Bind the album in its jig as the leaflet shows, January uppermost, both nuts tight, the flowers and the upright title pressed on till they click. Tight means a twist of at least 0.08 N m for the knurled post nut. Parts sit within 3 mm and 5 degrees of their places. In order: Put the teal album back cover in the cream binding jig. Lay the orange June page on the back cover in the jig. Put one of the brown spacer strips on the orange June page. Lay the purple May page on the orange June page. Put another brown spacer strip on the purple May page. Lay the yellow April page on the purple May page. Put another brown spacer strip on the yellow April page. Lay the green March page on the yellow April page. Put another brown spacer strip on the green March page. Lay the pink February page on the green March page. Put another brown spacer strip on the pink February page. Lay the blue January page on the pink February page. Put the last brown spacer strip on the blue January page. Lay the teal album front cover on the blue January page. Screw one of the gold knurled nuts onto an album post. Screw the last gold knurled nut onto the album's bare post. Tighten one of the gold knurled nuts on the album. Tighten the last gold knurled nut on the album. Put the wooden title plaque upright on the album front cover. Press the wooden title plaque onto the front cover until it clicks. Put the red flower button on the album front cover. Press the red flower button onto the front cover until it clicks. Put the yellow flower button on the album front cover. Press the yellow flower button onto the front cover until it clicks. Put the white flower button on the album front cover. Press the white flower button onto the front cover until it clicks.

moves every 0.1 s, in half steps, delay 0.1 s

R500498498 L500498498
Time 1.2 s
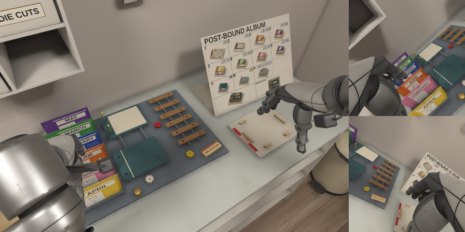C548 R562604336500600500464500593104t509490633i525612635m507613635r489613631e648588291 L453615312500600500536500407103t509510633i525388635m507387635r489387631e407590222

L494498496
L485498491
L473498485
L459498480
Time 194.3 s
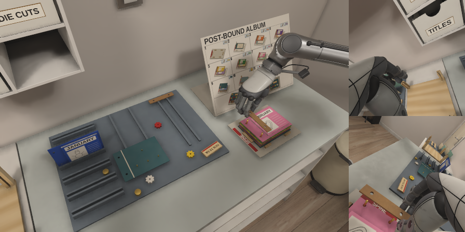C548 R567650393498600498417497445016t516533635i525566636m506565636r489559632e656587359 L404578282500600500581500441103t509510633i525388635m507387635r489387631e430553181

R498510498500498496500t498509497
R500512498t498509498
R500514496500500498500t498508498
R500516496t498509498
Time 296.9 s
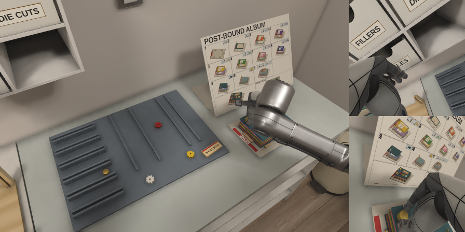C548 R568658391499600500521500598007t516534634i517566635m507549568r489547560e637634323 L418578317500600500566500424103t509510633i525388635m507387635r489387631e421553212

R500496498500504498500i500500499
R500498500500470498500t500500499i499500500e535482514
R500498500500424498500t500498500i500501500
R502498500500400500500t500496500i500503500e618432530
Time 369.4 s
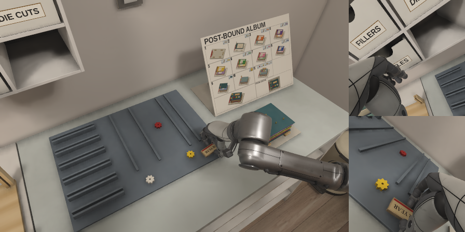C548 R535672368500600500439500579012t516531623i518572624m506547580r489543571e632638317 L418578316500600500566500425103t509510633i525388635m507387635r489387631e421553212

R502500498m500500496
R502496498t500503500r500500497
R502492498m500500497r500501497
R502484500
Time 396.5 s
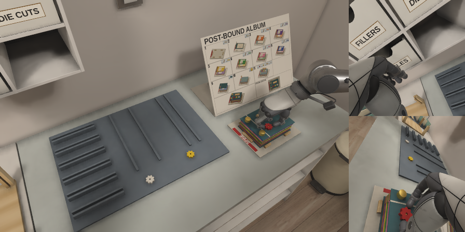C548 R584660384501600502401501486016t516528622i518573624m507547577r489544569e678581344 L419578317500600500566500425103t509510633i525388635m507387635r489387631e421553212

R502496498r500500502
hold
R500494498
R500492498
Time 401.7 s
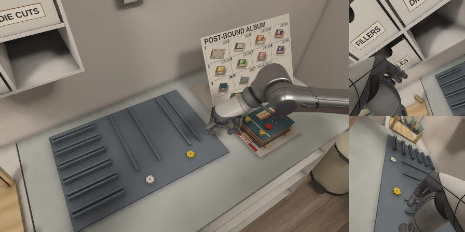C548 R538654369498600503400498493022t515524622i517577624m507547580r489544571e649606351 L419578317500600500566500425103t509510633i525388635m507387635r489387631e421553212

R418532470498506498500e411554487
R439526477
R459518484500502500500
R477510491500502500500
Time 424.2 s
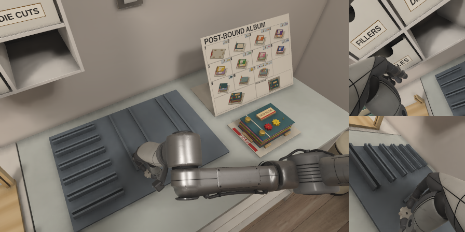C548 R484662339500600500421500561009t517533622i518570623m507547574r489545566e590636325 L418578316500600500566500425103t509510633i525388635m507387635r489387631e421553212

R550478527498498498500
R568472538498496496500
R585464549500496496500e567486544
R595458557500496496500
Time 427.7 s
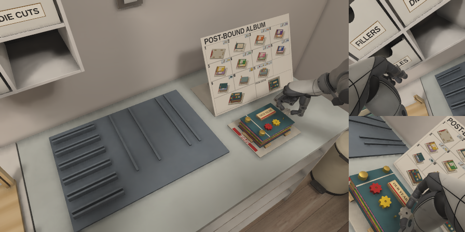C548 R602653395500600500418500558009t517533622i518570623m507547574r489545566e686597320 L419578317500600500566500425103t509510633i525388635m507387635r489387631e421553212

R498502494500500502500
R497506490
R497510488
R495510490
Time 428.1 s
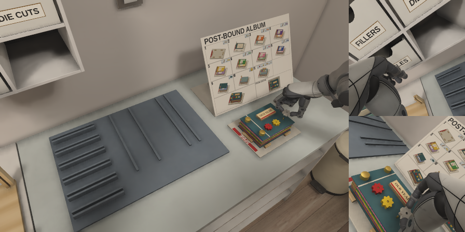C548 R602655394499600500418499558009t517533622i518570623m507547574r489545566e686598320 L419578317500600500566500425103t509510633i525388635m507387635r489387631e421553212

R498510494
R500512496500502500500
R500510496
R500508498
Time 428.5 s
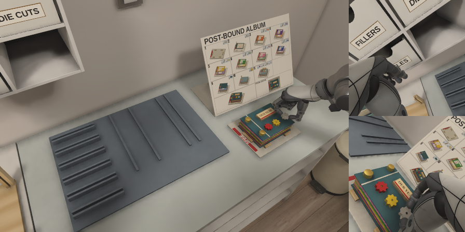C548 R601658393499600499419500559009t517533622i518570623m507547574r489545566e685600318 L419578317500600500566500425103t509510633i525388635m507387635r489387631e421553212

R500508498
R500508498
R500506498
R500504498
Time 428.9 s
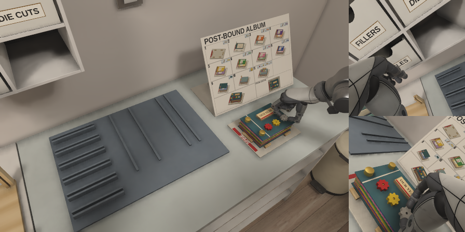C548 R601660393499600500419499559009t517533622i518570623m507547574r489545566e684601318 L419578317500600500566500425103t509510633i525388635m507387635r489387631e421553212

hold
R502500498
hold
hold
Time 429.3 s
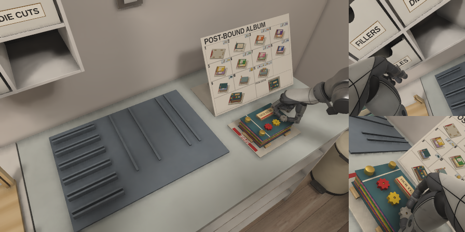C548 R601660393499600500419500559009t517533622i518570623m507547574r489545566e684601318 L419578317500600500566500425103t509510633i525388635m507387635r489387631e421553212

hold
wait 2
Rt499502500m500500499
Rt500501500i500499500
Rt500500499i500501500m500500501
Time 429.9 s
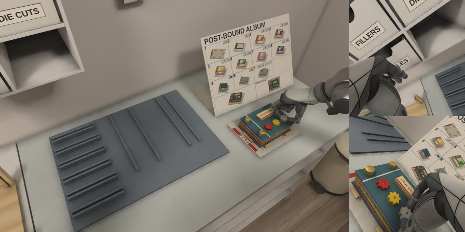C548 R601660393499600500419500559009t517533622i518570623m507547574r489545566e684601318 L419578317500600500566500425103t509510633i525388635m507387635r489387631e421553212

Rt500499500m500500501
Rt500499500i500501500
Rt500499500i500501500
Rt500498500i500502500
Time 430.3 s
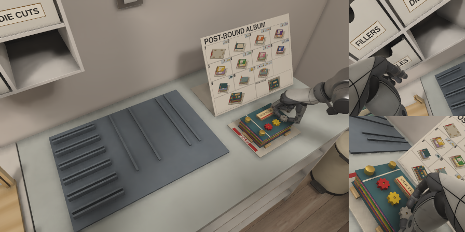C548 R601661393499600500419500559012t517531622i518573623m507547575r489545566e684601318 L419578317500600500566500425103t509510633i525388635m507387635r489387631e421553212

Rt500497500i500502500
Rt500496500m500500502r500499503
Rm500500504r500499504
Rm500500504r500499504
R500496498m500500503
Rr500500502
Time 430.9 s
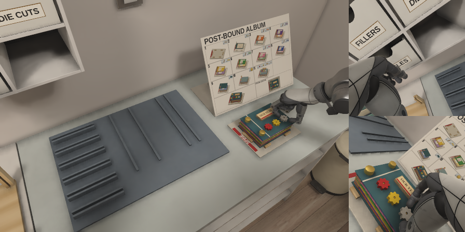C548 R601661393499600500419500559016t516528622i518574623m507547578r489543569e684601318 L419578317500600500566500425103t509510633i525388635m507387635r489387631e421553212

R500496498
R500494498
R500490498
R500488498
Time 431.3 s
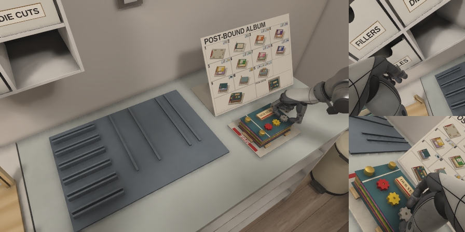C548 R601660393499600500419500559017t516527622i518574623m507547580r489543571e684601318 L419578317500600500566500425103t509510633i525388635m507387635r489387631e421553212

R500488498
R500490498
R500492498
hold
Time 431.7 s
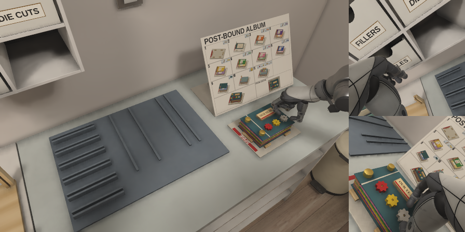C548 R601658393499600500419500559017t516527622i518574623m507547580r489543571e685600318 L419578317500600500566500425103t509510633i525388635m507387635r489387631e421553212

hold
Rt500502500i500498500
Rt501505500i500496500
Ri500496500
Rt501505500i501496500
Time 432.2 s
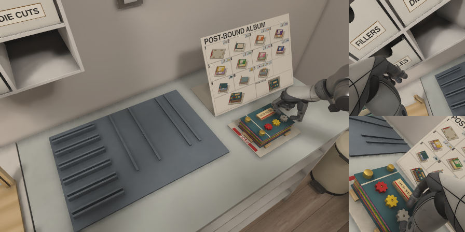C548 R601658393499600500419500559014t516529622i518572623m507547580r489543571e685600318 L419578317500600500566500425103t509510633i525388635m507387635r489387631e421553212

Rt501504500i501495500
Rt501504500
Rt501504500i500495500
Rt501504500i500496500
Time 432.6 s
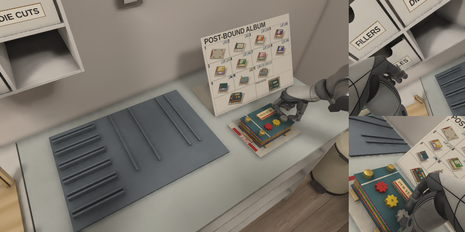C548 R601658393499600500419500559005t517535622i519567623m507547580r489543571e685600318 L419578317500600500566500425103t509510633i525388635m507387635r489387631e421553212

Rt500504500i500495500
Ri500498499r500500499
Rt500499500i500499500r499500500
Rt500501500i500499500r499500500
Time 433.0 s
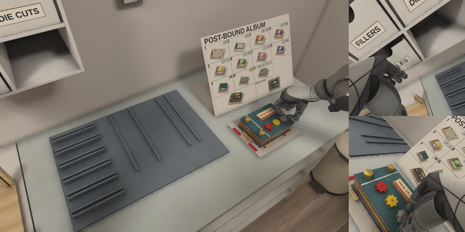C548 R601658393499600500419500559000t518539622i519562623m507547580r489543571e685600318 L419578317500600500566500425103t509510633i525388635m507387635r489387631e421553212

Rt500502499i500497499m500500498r500500498
R500500498m500500497r501500497
R500502500t500499500i500501500m500500501r501500501
R500504500t500501500i500499500m500500501r500500501
R500504498m500501499r500501499
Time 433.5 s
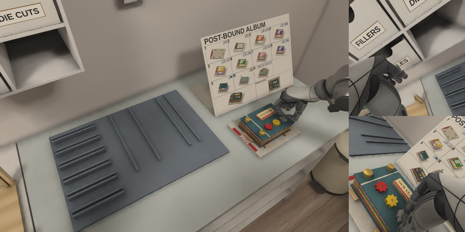C548 R601658394499600500419499559000t518541621i519561623m507546578r490543570e685600319 L419578317500600500566500425103t509510633i525388635m507387635r489387631e421553212

R500506498m500500497r500500497
R500506498t500498501i500501501m499500500r500500499
Rt500499501m500500502r500499503
R502504496r500500503
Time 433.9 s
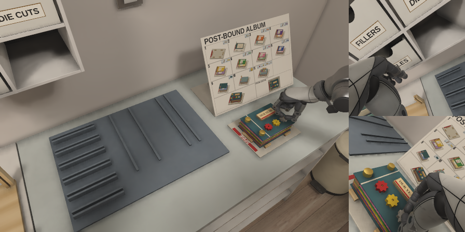C548 R600659394499600500419499559000t518542621i520559622m507547577r489544568e684601319 L419578316500600500566500425103t509510633i525388635m507387635r489387631e421553212

Rt500498501i499502502m500500503
Ri499503502
hold
hold
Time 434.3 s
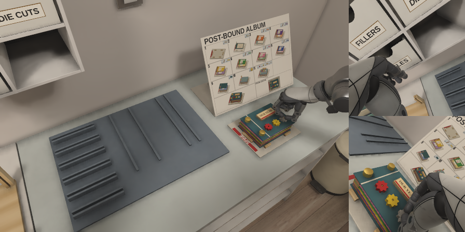C548 R600659394499600500419499559000t518541622i519560623m507546580r489544571e684601318 L419578316500600500566500425103t509510633i525388635m507387635r489387631e421553212

Rt500497501i499504503m500501500
R502500498t499494501i498507503
R502492498t499494501i498508503
R502476498i498508503
R502460496t500500499i499505501
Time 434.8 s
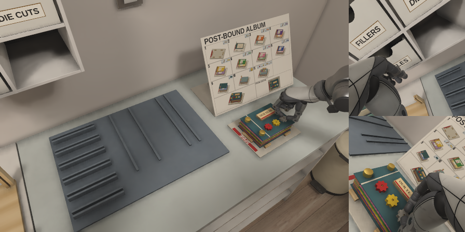C548 R601658394499600500419499559003t517536623i518564625m507547580r489544571e684600319 L419578317500600500566500425103t509510633i525388635m507387635r489387631e421553212

R504442494t500498499i500502498
R507432490t499495500i500504498e516468505
R513430477t498491500i499506498
R518434467t498490500i499509499
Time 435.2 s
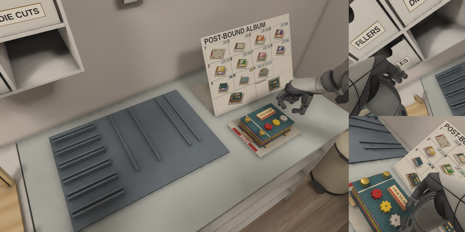C548 R601647393499600500419499559009t517534622i518570624m507547580r489544571e688595319 L419578317500600500566500425103t509510633i525388635m507387635r489387631e421553212

R524440457t498489500i499510500
R529446450t498489503i499510503
R529452450t497489506i499510506
R528454454t497486509i500509508
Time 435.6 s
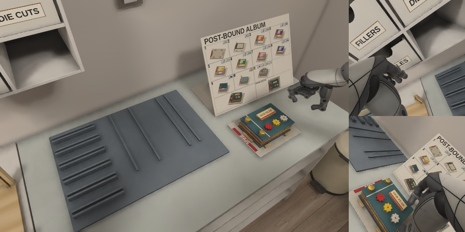C548 R607634384499600500419499559028t515520623i517582624m507547580r489544571e695586313 L419578317500600500566500425103t509510633i525388635m507387635r489387631e421553212

R520466465t497489508i500510508
R513478475t498489504i501508505
R507488488t499494502i500510503
Rt499492501i500510501
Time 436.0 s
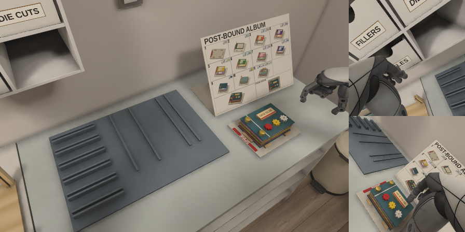C548 R611627377499600500419499559050t511505633i516596635m507547580r489544571e699581306 L419578316500600500566500425103t509510633i525388635m507387635r489387631e421553212

Rt499490500i500511500
Rt498490499i500509499
Rt499493499
hold
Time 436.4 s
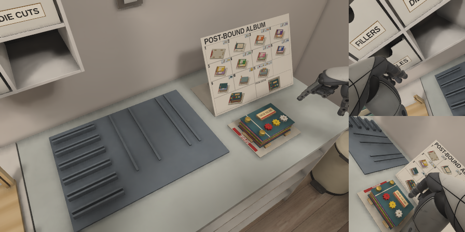C548 R611626376499600500419499559070t509493634i516610635m507547580r489544571e699580305 L419578317500600500566500424103t509510633i525388635m507387635r489387631e421553212

hold
hold
hold
hold
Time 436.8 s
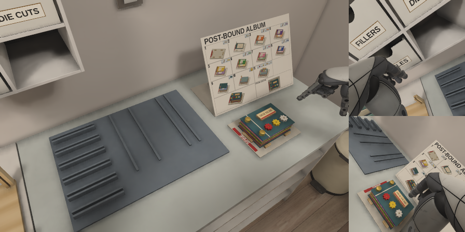C548 R611626376499600500419500559073t509490633i516610635m507547580r489544571e699580305 L419578317500600500566500425103t509510633i525388635m507387635r489387631e421553212

hold
hold
hold
hold
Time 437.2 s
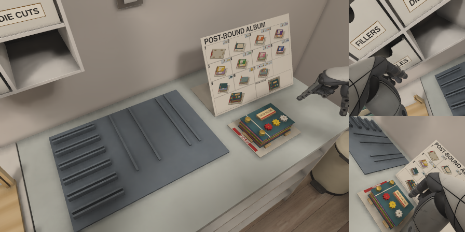C548 R611626376499600500419500559073t509490633i516610635m507547580r489544571e699580305 L419578317500600500566500425103t509510633i525388635m507387635r489387631e421553212

done
